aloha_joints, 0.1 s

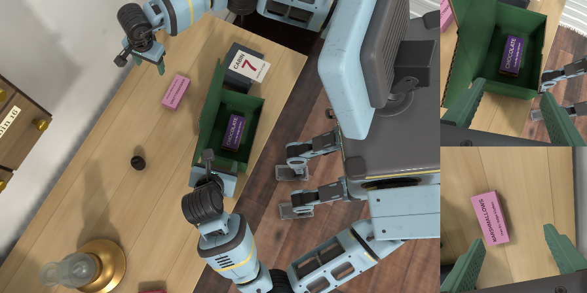R joints 114 27 -86 54 -91 95 -35, 646 -257 187, 1 1 -100, 89 -46 1, 71. L joints 84 33 -45 105 104 -93 -40, 439 78 236, -21 -63 -75, -95 30 2, 66. Torso joints 452. Base. Camera 450 296 1104, -1 -29 -96, -100 4 0
[1.469, 0.579, -0.790, 1.827, 1.812, -1.618, -0.693, 0.60, 1.983, 0.465, -1.495, 0.947, -1.593, 1.658, -0.607, 0.64, 0.452, 0.000, 0.000, 0.000]

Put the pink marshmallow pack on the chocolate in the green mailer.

[1.469, 0.579, -0.790, 1.828, 1.813, -1.618, -0.692, 0.60, 1.979, 0.470, -1.495, 0.960, -1.594, 1.655, -0.599, 0.64, 0.452, 0.000, 0.000, 0.000]
